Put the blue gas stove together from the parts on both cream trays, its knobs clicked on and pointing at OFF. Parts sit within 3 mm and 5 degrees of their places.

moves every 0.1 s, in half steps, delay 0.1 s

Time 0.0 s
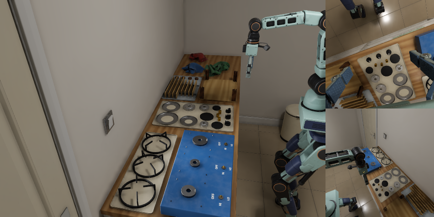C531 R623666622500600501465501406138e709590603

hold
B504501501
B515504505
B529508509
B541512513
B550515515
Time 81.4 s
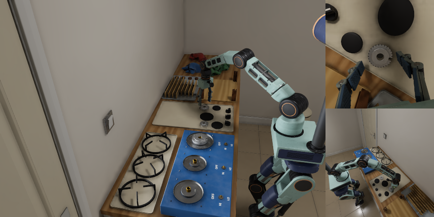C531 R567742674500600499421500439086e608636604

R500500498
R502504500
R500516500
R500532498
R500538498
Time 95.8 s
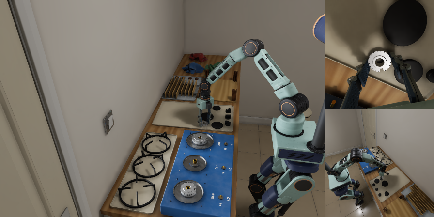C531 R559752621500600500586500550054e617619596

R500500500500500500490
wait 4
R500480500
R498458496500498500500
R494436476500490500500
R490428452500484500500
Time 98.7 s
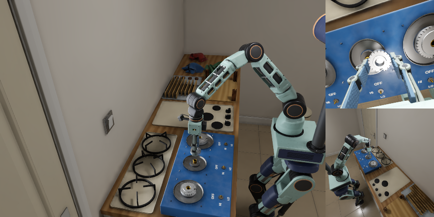C531 R532724516501600500523499597054e598613555

R494508476500494500500
R498502494
hold
hold
R502504498
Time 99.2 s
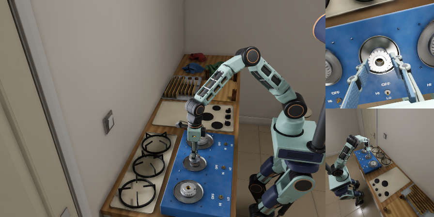C531 R531726512501600501519499598054e597615553

R504506498498502500500
R504508500
R500508502500500500500
R500510500
R500510498
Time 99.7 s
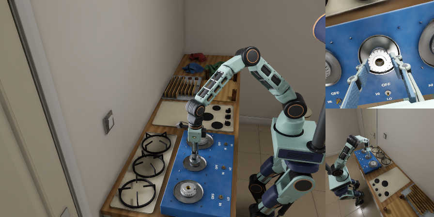C531 R532728512501600500520500598054e596615553

R500506500
hold
hold
R500506500
R500512500
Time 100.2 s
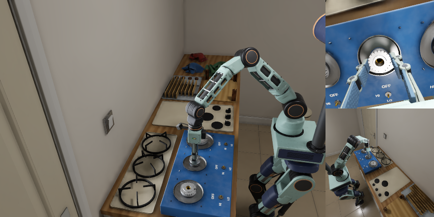C531 R531729511501600500520500598054e596616553

R500514500
R500512500
R502508500
R500504500500500500514
R500500500
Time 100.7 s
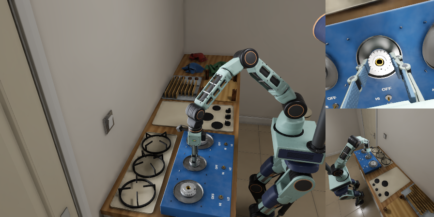C531 R532732511501600500520500598056e594617553

hold
hold
hold
R502476502500502500500
R504452508500506500522
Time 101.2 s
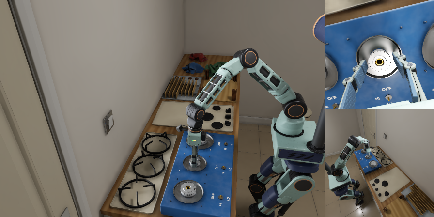C531 R532730511501600500520500598068e595616553

R514448530500518500500
R524460552500530500500
R530474568500536500500
R534486574500536498500
R534498576500536498500
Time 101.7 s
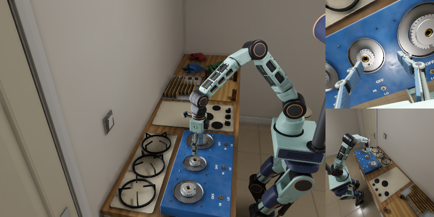C531 R537721524500600500542500591090e605608557

R534502574500536500500
R534504574500536500500
R534506574502536498500
R534508574502536498500
R532506572500534500500
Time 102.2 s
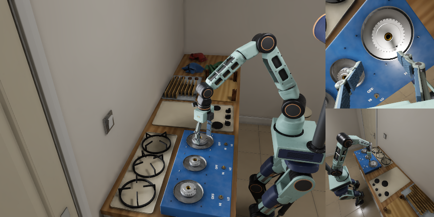C531 R548722547500600500573500568090e618601562

R534506572500534500500
R534506574502536498500
R532506572502536498500
R534506574500536500500
R536506574500534500500
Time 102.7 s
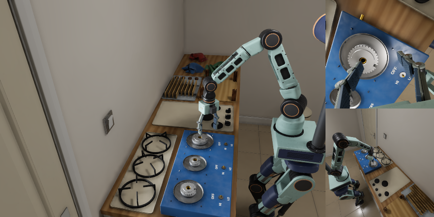C531 R556723565500600500591500542090e624598564

R532506574502534500500
R532512572502536498500
R534516574500536498500
R532518572500534500500
R532522570502534500500
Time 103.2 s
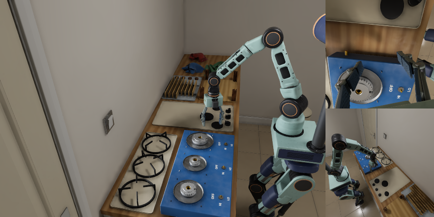C531 R567727588500600499600500506090e629598569

R532526570502536500500
R532530570500536500500
R532534568500536500500
R530538566502536500500
R528540562502534500500
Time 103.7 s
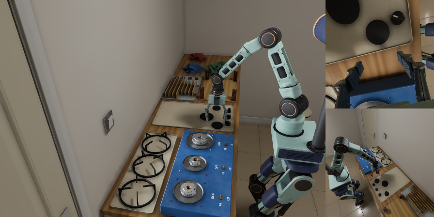C531 R576736606500600500596500472090e628601578

R526542560500534500500
R522538550500528500500
R516530534502520500500
R508514518502512500500
hold
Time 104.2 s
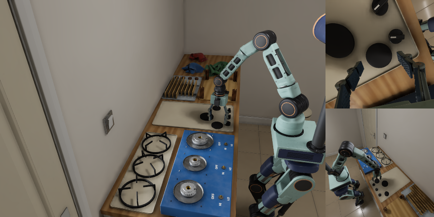C531 R581745617500600500587500451090e626606585

hold
hold
R498520498
R496538498
R496538500
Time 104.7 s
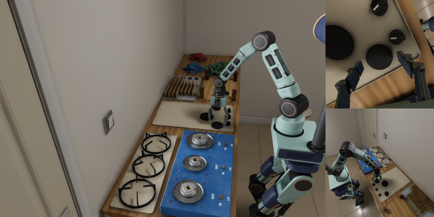C531 R581749618500600500587500450090e623608587

R498526500
R500512500
hold
R500500500
R500500500500500500460
R500500500500500500460
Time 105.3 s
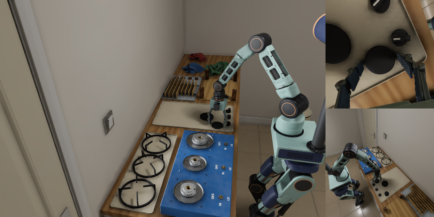C531 R580752618500600500587500450090e622610588

R500500500500500500460
R500500500500500500460
R500500500500500500460
R500500500500500500490
R500500500500500500490
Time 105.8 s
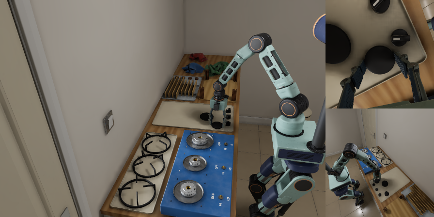C531 R580752618500600500587500450075e622610588

R500500500500500500490
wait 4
R500480500
R498458496500502500500
R492432480500510500500
R486418462500518500500
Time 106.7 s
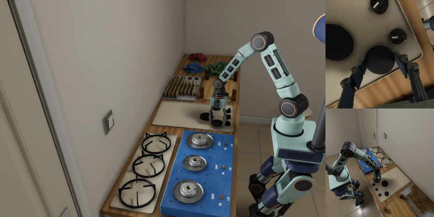C531 R580744616500600500585500447075e625605583

R476422438500524500500
R468440418500524498500
R462460406500524498500
R460472402498524500500
R462478398498522500500
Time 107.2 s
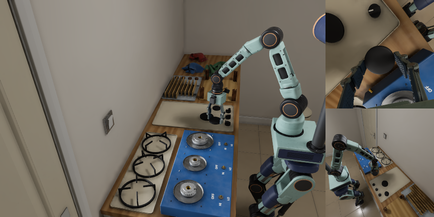C531 R571729594500600501571500429075e628597566

R462482400498522500500
R458484398498524500500
R458486400498524500500
R458484400498524500500
R462484400500524500500
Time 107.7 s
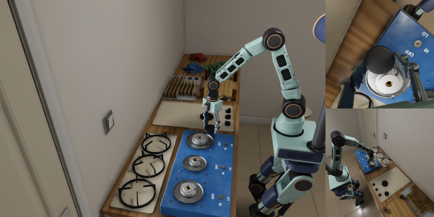C531 R559724566501600500553500415075e625596556

R462484400500524502500
R460484400498522502500
R458484400498522500500
R460484400498524500500
R460484398498524500500
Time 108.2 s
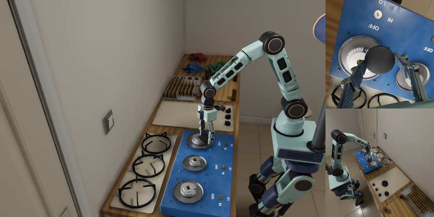C531 R549721541501600501535500406075e620598549

R462484400498524500500
R460488400500524500500
R458492398500524502500
R460498398498522502500
R460500398498522502500
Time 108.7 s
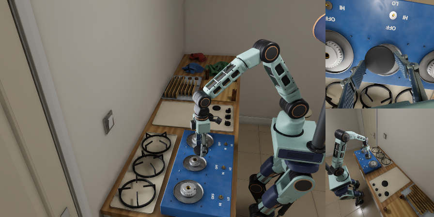C531 R537718509500600501511500401075e609605535

R460506402498524500500
R460510402498524500500
R460516402500522502500
R460520400500522502500
R462524406498522502500
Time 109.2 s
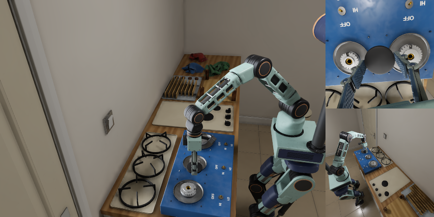C531 R526722482501600501488501401075e597618520

R464524414498522502500
R472518432498516500500
R480514450498512500500
R490506476
hold
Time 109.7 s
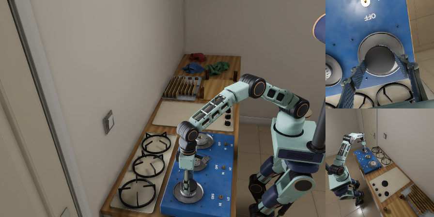C531 R519727466501600500475501403075e591631510

R500498500500500502500
hold
hold
R500500502
R500504504
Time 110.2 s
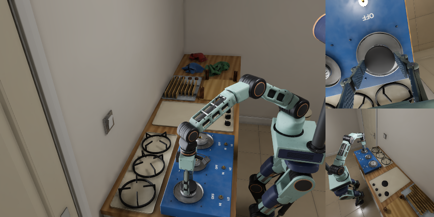C531 R519727465500600500474500403075e591631509

R500506502
R500504500
R500506500
R500508500
hold
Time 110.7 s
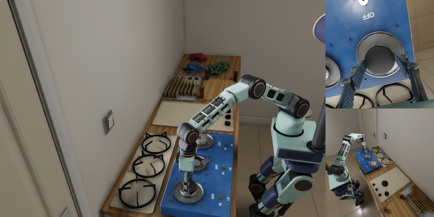C531 R519729466500600500474500403075e591632509

R500500500
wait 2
R500500500
R502502500
hold
R500500500500500500513
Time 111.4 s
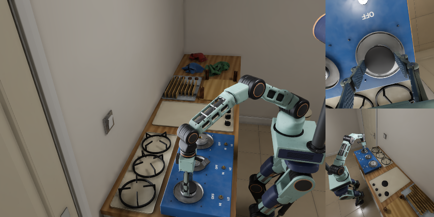C531 R519730466500600500474500403075e591632509

hold
R500498500
hold
hold
hold
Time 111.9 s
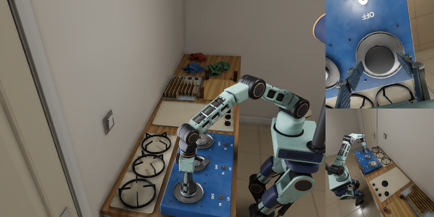C531 R519729466500600500474500403088e591632509

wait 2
R502476508500502500500
R508454522500506500486
R518452554500510500500
R528466582500512500500
R532482596500514500500
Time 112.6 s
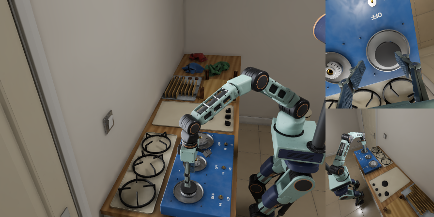C531 R523721477500600500468500405074e596621516

R534492602500514500500
R534500604500514498500
R534502602502514498500
R536504604502516498500
R534504600500516498500
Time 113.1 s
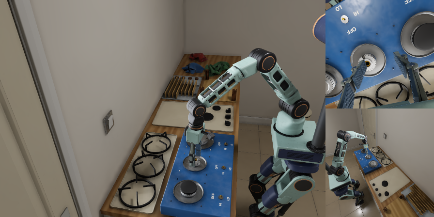C531 R531720502500600500457500410074e605609527

R532504600500514500500
R534506604502514500500
R534504600502514498500
R534504602502514498500
R534504604500514500500
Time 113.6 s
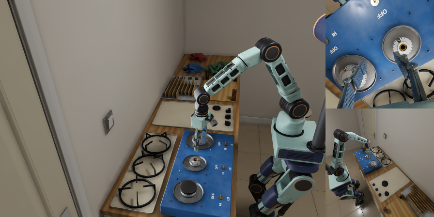C531 R542721534500600500443500418074e615601540

R534504602500514500500
R534506604502514498500
R532506600502514498500
R534504602502516500500
R534502600500514500500
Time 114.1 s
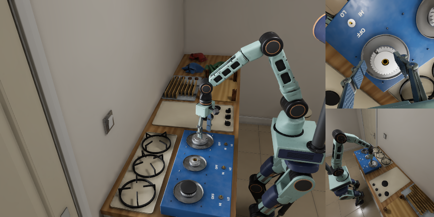C531 R551722559500600500433500426074e619598547

R534504600500514500500
R532506602502514500500
R534504604502514498500
R534504602500514498500
R534504604500516500500
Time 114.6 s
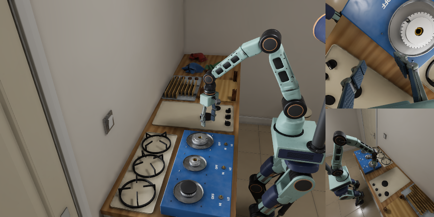C531 R561724590500600500423500436074e622598558

R534506602502516500500
R534506602502514500500
R534508602502514500500
R532510602502514500500
R532514598500514500500
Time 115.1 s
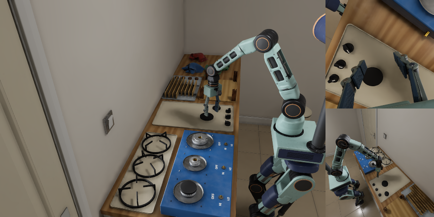C531 R571726619500600500415500448074e620602569

R532520600500514500500
R534524600502514500500
R534528600502514500500
R532530596502514500500
R530536596502516500500
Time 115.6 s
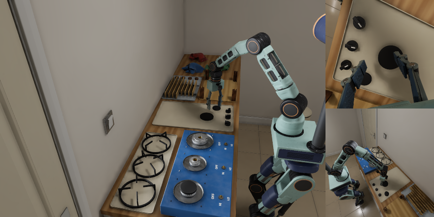C531 R580733646501600499408500460074e616611585

R530540596502516502500
R530540592502514502500
R528536582502512500500
R522528564502510500500
R516520548502508500500
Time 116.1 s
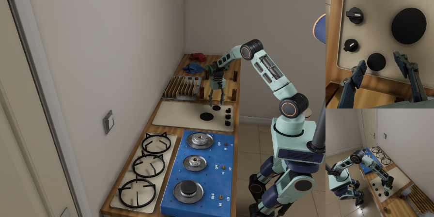C531 R588743669500600499404500472074e615624601

R508510524
hold
R498500500
hold
R500504500
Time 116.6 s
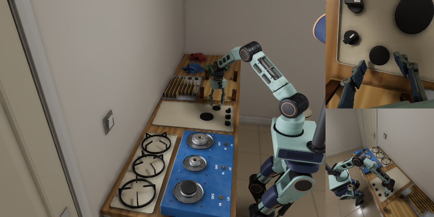C531 R589744673500600500404500474074e615626603

R500520498
R500536498
R500536500
R500526500
hold
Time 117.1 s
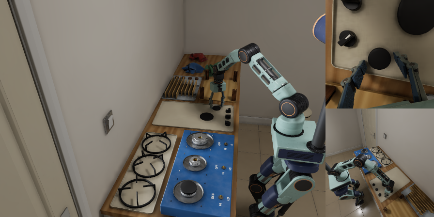C531 R589751672500600500404501473074e614630605

hold
R500500500
R500500500500500502460
R500500500500500500460
R502500500500500500460
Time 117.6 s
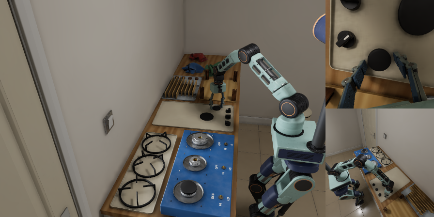C531 R589752672500600500404500473067e614630605

R500500500500500500460
R500500500500500500490
R500500500500500500490
R500500500500500500490
hold
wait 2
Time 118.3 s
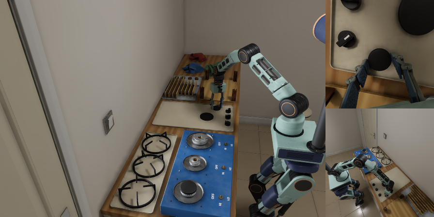C531 R589752672500600500404500473058e614630605

hold
R500480498
R498460492500498500500
R488444466500492500500
R476440436500484500500
R470450414500482500500
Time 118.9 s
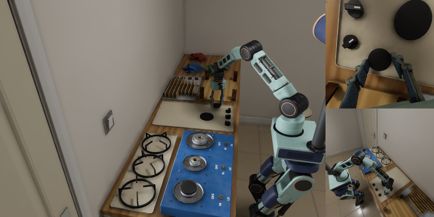C531 R587741665500600501405500467058e616621597

R466464402498482500500
R466476402498482498500
R464482400498480498500
R462482396498480500500
R464482396498482500500
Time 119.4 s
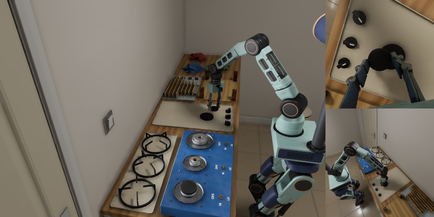C531 R577734637500600501413500451058e616608580

R464484398500482500500
R464484398500480500500
R464484398498482500500
R464484398498482498500
R462482398498480498500
